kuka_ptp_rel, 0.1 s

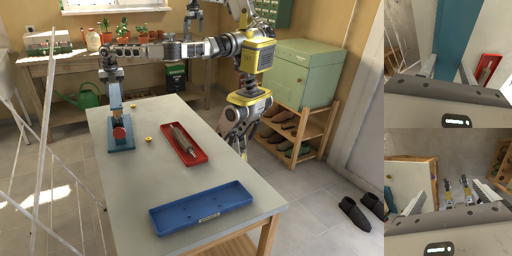R joints 126 3 -100 67 -54 97 -117, 436 32 412, 0 0 -100, 0 -100 0, 110. L joints 52 102 -59 59 100 -89 -65, 227 720 223, 0 -1 -100, -41 -91 1, 54. Torso joints 428. Base. Camera -908 1183 720, 66 -56 -51, -65 -76 0

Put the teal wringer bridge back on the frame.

R: PTP_REL {A1 -0.01, A2 -0.05, A3 -0.01, A4 -0.06, A5 0.00, A6 0.01, A7 -0.01}
L: PTP_REL {A1 -0.10, A2 -0.38, A3 -0.35, A4 -0.66, A5 0.12, A6 0.40, A7 -0.40}
L: GRIP(43.6)
